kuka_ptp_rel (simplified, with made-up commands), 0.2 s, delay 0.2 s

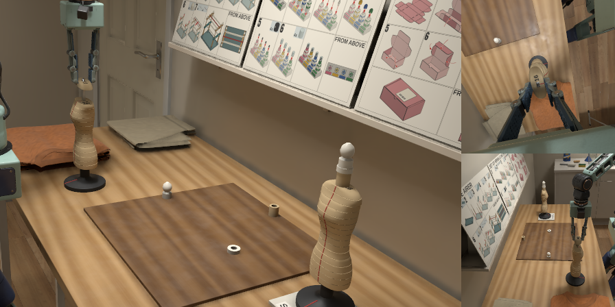R joints -65 5 -28 113 3 62 126, 336 243 310, 0 0 -100, -100 1 0, 32. Torso joints 394. Base. Camera -115 -1189 634, 51 79 -33, 85 -52 7

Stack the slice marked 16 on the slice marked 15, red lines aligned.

PTP_REL {A1 0.09, A2 0.29, A3 0.04, A4 0.32, A5 0.16, A6 -0.56, A7 -0.14}
GRIP(28.9)
